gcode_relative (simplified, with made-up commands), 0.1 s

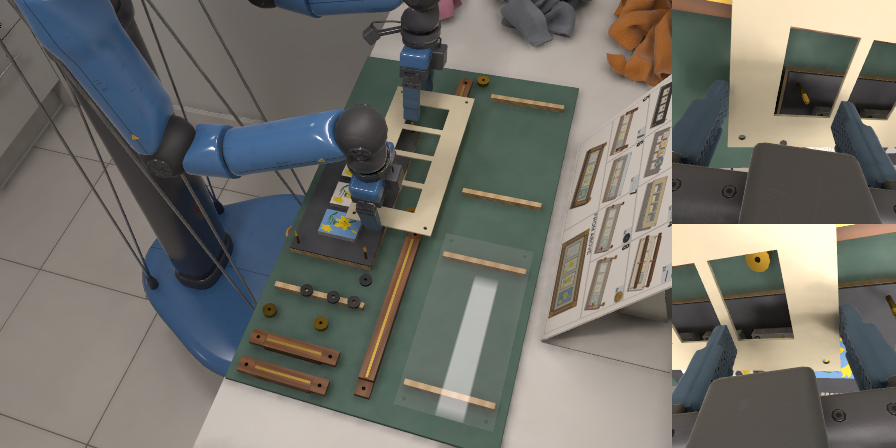R 450 -115 89, 0 20 -98, 0 -98 -20, 86. L 450 125 89, 1 -19 -98, 0 -98 19, 86. Base. Camera 725 -796 1074, -28 51 -82, 94 33 -11

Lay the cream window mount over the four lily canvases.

T1 G91 G1 X-18.1 Y-11.2 Z0.0 A0.0 B0.0 C0.0 S85.0
T2 G91 G1 X-18.4 Y-11.2 Z-0.1 A0.0 B0.0 C0.0 S84.9
